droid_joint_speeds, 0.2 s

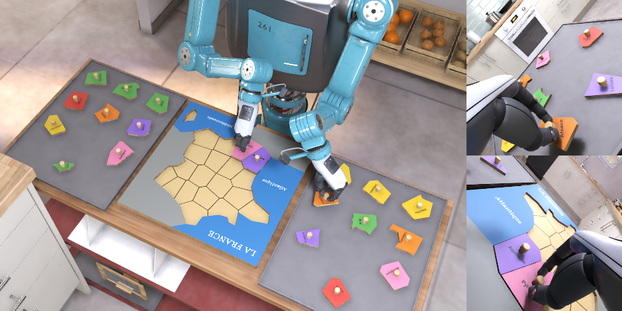R joints 33 4 -62 115 -10 -101 54, 405 26 38, 4 -1 -100, 99 11 4, 8, tips 15 31 124, 15 63 126, 7 44 68. L joints 29 -4 -4 109 -44 -115 57, 480 302 69, 0 0 -100, -22 -97 0, 2, tips 15 -34 124, 16 -58 126, 7 -44 63. Torso joints 264. Base. Camera 1258 395 1281, -52 -25 -81, -45 90 1

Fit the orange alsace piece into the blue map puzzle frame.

[0.00, 0.00, 0.00, 0.01, 0.00, -0.01, -0.01, 0.90, -0.001, -0.007, 0.000, 0.001, 0.012, 0.000, 0.000, 0.006, 0.013, 0.04, -0.02, -0.14, 0.14, 0.06, -0.05, -0.25, 1.00, 0.000, 0.000, 0.000, 0.000, 0.000, 0.000, 0.000, 0.000, 0.000, 0.000, 0.000, 0.000, 0.00]
